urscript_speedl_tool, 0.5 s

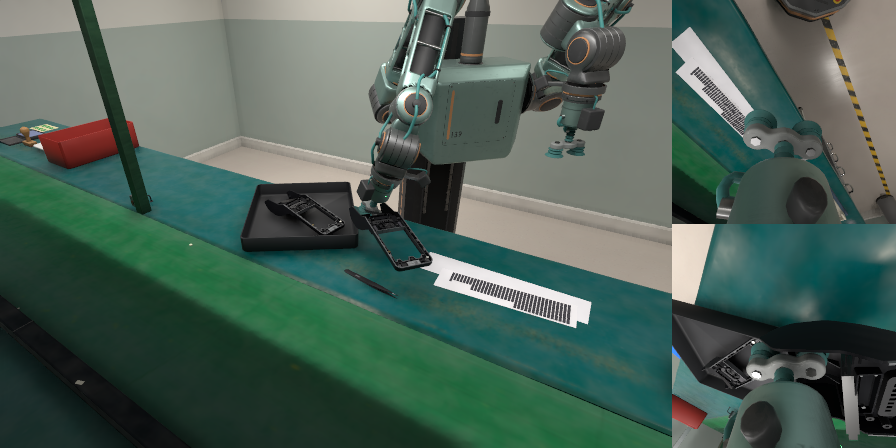R 66 445 805, -27 93 26, 35 35 -87, 0. L 445 286 748, 0 100 0, 98 0 21, 40. Camera 519, -1 50 86, 100 2 0

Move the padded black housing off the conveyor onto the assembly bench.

speedl(in_tool([0.115, -0.036, 0.090, 0.04, 0.13, 0.31]), a=5) # right
rq_move(255) # right
speedl(in_tool([0.000, 0.000, 0.000, 0.00, 0.00, 0.00]), a=5) # left
rq_move(0) # left
